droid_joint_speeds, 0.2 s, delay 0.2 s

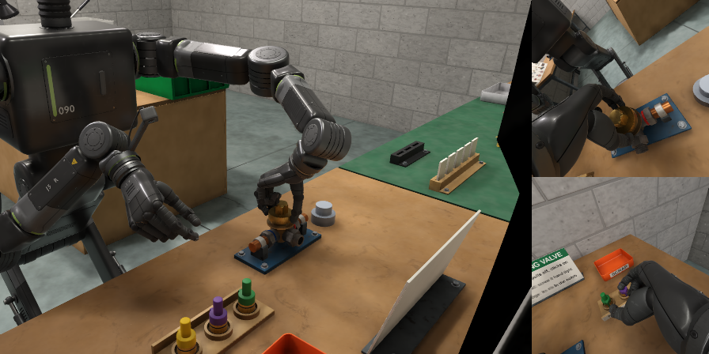R joints 29 13 -39 124 -11 -91 102, 499 -48 161, 54 54 -64, 71 -71 0, 19, tips 15 23 124, 15 70 125, 6 44 75, -10 40 66, -22 39 59. L joints 92 23 -106 55 120 -107 -143, 489 203 90, -1 0 -100, 100 8 -1, 50, tips 15 -14 125, 24 -78 126, 6 -78 125, -10 -40 66, -22 -39 60. Torso joints 287. Base. Camera 1042 -486 563, -60 69 -40, 75 66 2

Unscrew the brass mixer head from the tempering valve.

[-0.01, 0.00, 0.00, 0.00, 0.00, 0.01, 0.00, 0.80, 0.000, 0.000, 0.000, 0.000, 0.000, 0.000, 0.000, 0.000, 0.000, 0.000, 0.000, 0.000, 0.000, 0.000, 0.000, -0.02, 0.49, 0.07, 0.36, 0.48, 0.77, 1.33, 0.67, 0.003, -0.019, -0.006, 0.000, 0.016, -0.006, -0.005, 0.015, -0.002, 0.000, 0.000, -0.013, 0.001, 0.001, -0.007, 0.003, 0.000, 0.000, 0.00]
